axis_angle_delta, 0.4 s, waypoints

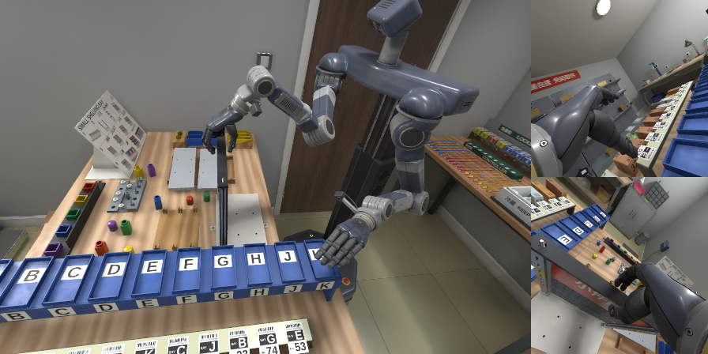R 616 -14 1174, -2 -1 -100, 96 -27 -2, 37, tips 16 21 124, 23 73 125, 6 73 125, -9 41 61, -21 37 58. L 481 392 1071, 74 22 -63, -58 -26 -77, 96, tips 15 12 123, 21 -106 124, 4 -106 125, -13 -107 122, -28 -104 102. Base. Camera 832 649 1610, -40 -68 -61, -89 44 10

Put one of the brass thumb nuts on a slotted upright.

right position: 0.0 0.0 1.8; gripper: 3.7; thumb: -0.1 0.0 0.0; index: 0.0 0.0 0.1; middle: 0.0 0.0 0.0; ring: -0.1 0.0 0.2; little: 0.0 0.1 0.1
left position: 0.0 0.0 0.0; rotation: 0.93 -0.38 0.02 0.1
base: 0.0 0.0 0.0
